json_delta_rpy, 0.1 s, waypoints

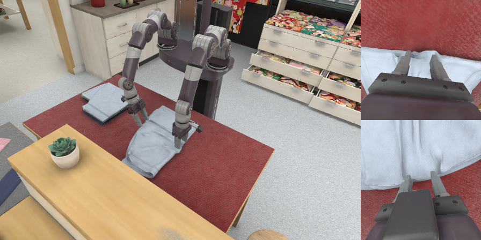R 510 31 43, -7 39 -92, 98 18 0, 50. L 497 286 40, -1 0 -100, 100 4 -1, 50. Base. Camera 1186 767 907, -62 -44 -65, -62 78 5

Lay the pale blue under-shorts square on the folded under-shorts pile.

{"right": {"position": {"x": 0.2, "y": -1.2, "z": -3.2}, "rotation": {"roll": 1.1, "pitch": 0.3, "yaw": -1.3}}, "left": {"position": {"x": 0.7, "y": -1.0, "z": -2.9}, "rotation": {"roll": 0.0, "pitch": -0.4, "yaw": -0.5}}}
